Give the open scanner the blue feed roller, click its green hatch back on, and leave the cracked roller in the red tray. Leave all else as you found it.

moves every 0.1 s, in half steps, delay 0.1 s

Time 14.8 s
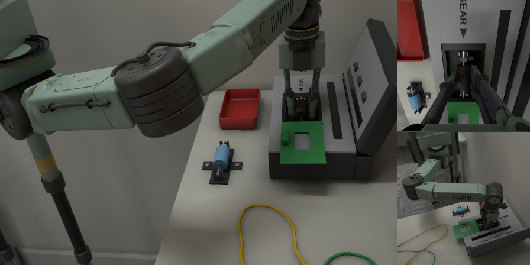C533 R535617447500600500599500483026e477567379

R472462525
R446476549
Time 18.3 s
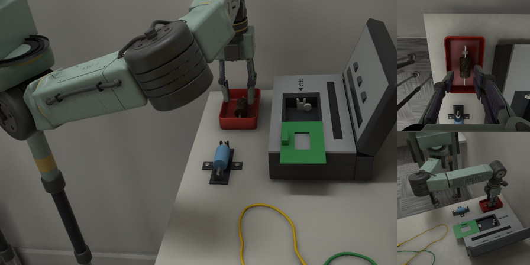C533 R504621472500600500599500484042e481562387

R476492404
R474496401
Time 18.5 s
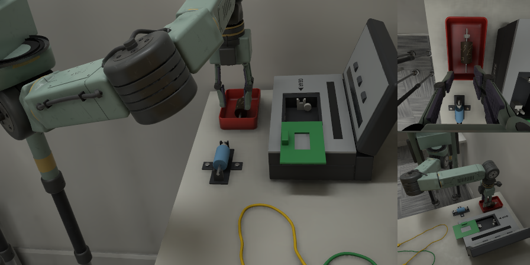C533 R502620463500600500599500484042e475562379

R474498401
R474500401
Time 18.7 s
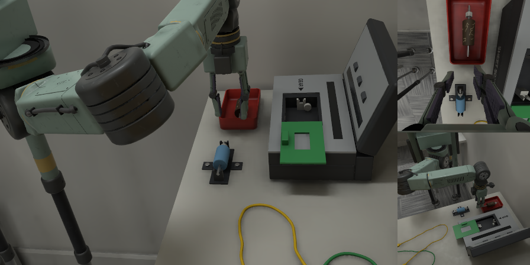C533 R499619453500600500599500484042e468563370

R474502401
R477502414
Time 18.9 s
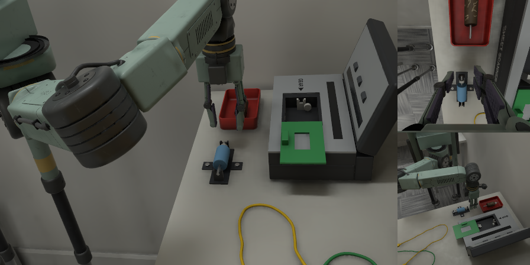C533 R496619442500600500599500484042e460565362

R482504426
R486506448
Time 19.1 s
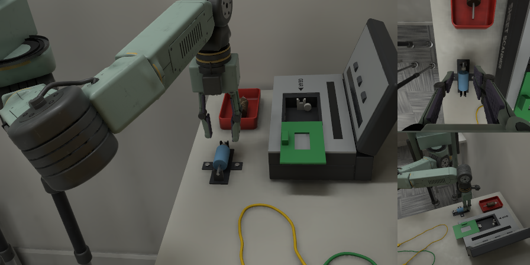C533 R494619434500600501599500484042e452567356

R491506466
R496504484
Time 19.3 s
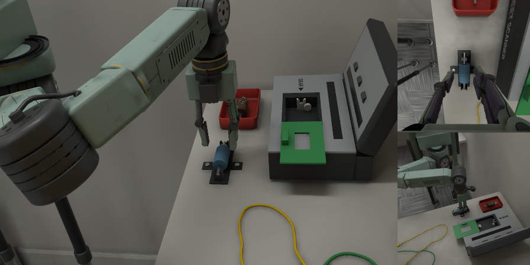C533 R492620429500600500599500484042e446569352

hold
hold
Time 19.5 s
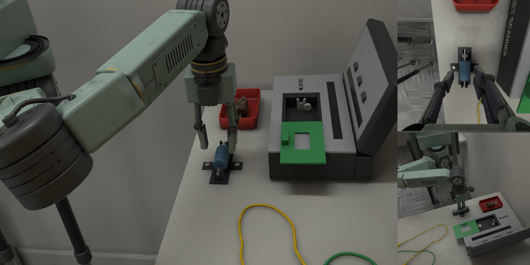C533 R492620427500600500599500484042e445570351

hold
R502516501500502500494
R506532502
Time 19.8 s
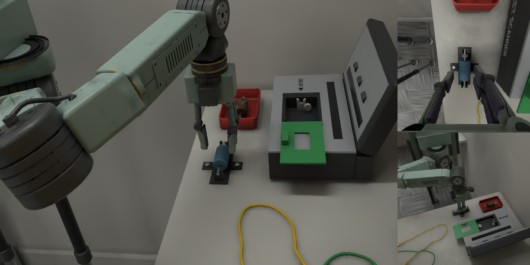C533 R492620427500600500599500484042e445569351

R506536502500500500500
R502530501
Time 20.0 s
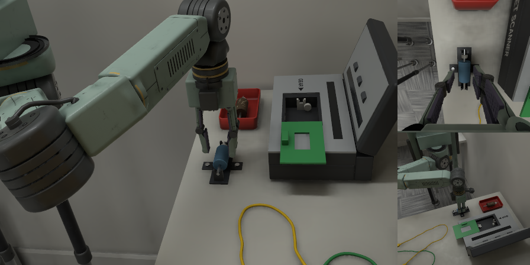C533 R493624427500600500599500483037e445571351

R500522500
R498514499
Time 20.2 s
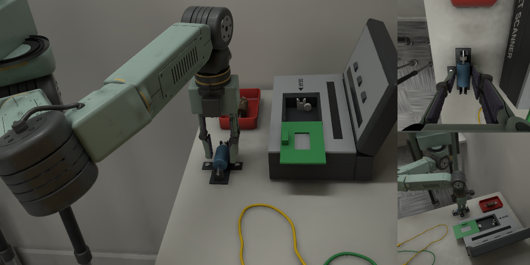C533 R493627428500600500599500484036e446572351

R500506500
hold
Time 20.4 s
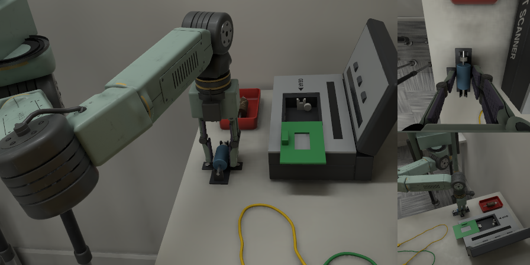C533 R493629428500600500599500484036e446573351

hold
R500500500500500500464
hold
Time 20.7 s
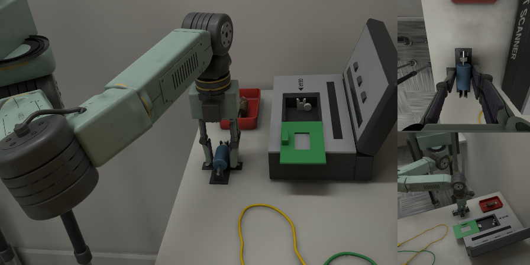C533 R493629428500600500599500484036e446573351

hold
hold
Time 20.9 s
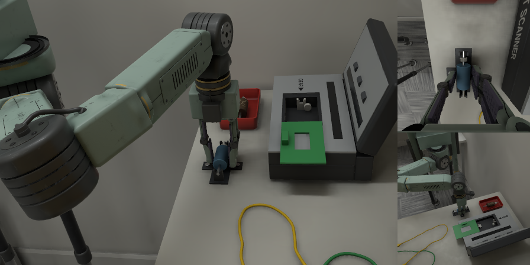C533 R493629428500600500599500484031e446573351

hold
hold
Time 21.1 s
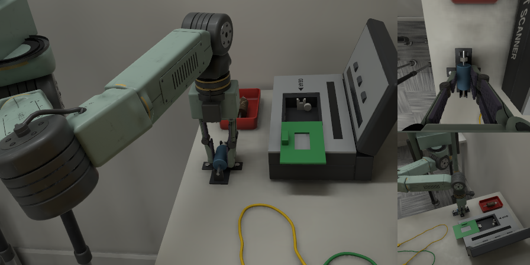C533 R493629428500600500599500484027e446573351

hold
hold
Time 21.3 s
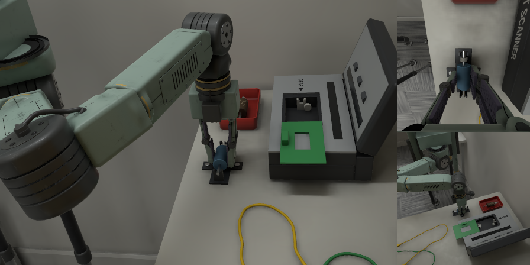C533 R493629428500600500599500484027e446573351

hold
hold
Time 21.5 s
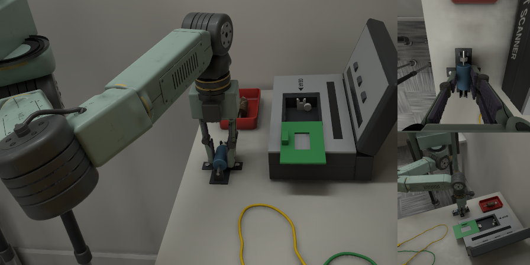C533 R493629428500600500599500484026e446573351

R500486500
R502470501
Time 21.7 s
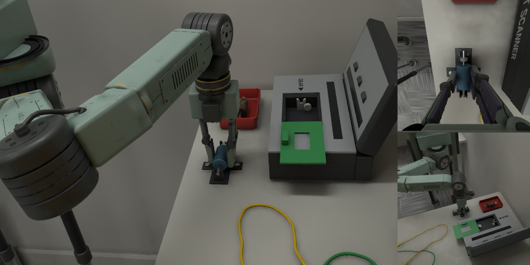C533 R493629428500600500599500484026e446573351

R513452506
R527444514
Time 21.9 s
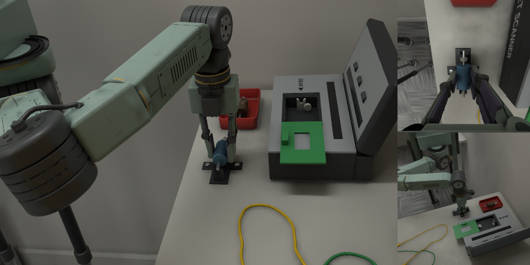C533 R493625428500600500599500484026e446572351

R553442526
R575448536
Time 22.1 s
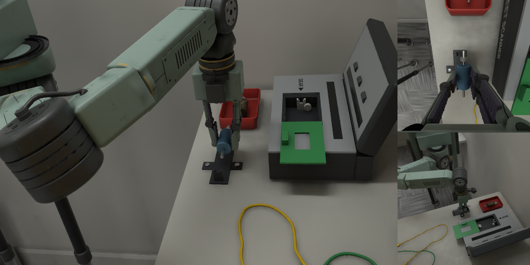C533 R497619429500600500599500483026e448569353

R589460544
R597472546
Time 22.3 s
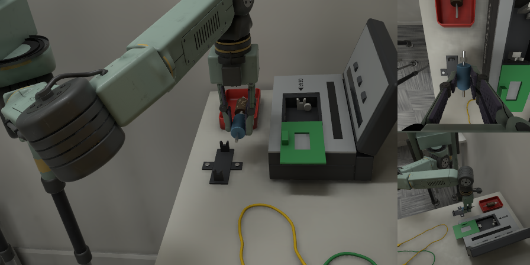C533 R505613433499600500599501484026e454566357

R599482547
R597488546
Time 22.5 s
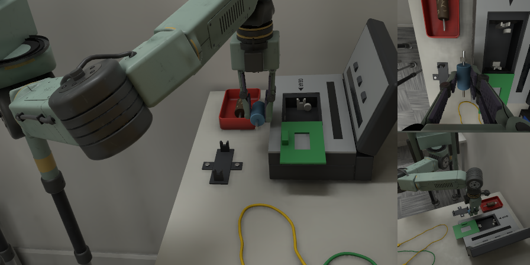C533 R516611438499600500599501484026e462564364

R586498541
R572504533
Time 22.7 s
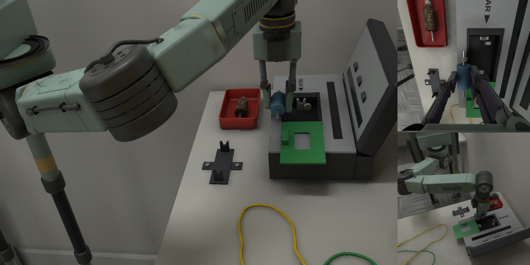C533 R525610443499600500599501484026e469563371

R552512523
R532516513
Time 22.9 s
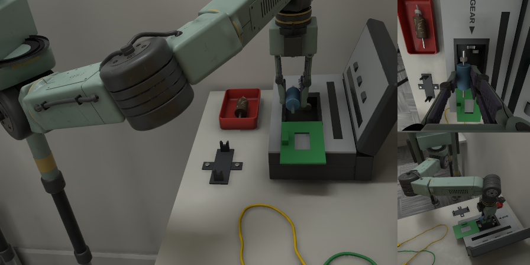C533 R532610446499600500599501484026e474563377

R515512506
R506504502
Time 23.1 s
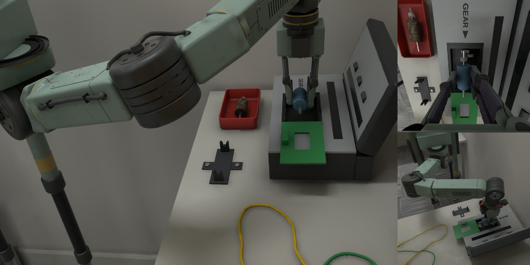C533 R535612447499600500599500484026e477564379

hold
hold
R500518500
